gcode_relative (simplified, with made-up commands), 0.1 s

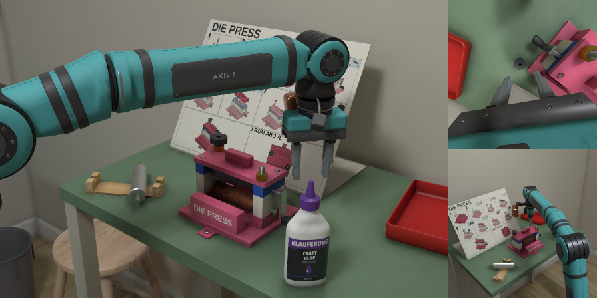R 651 -507 107, 0 0 -100, -56 83 0, 48. Camera -274 -767 578, 82 40 -41, 43 -90 -1

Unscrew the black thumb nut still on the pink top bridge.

G91 G1 X-0.1 Y5.8 Z12.8 A0.1 B0.0 C-10.5 S47.6
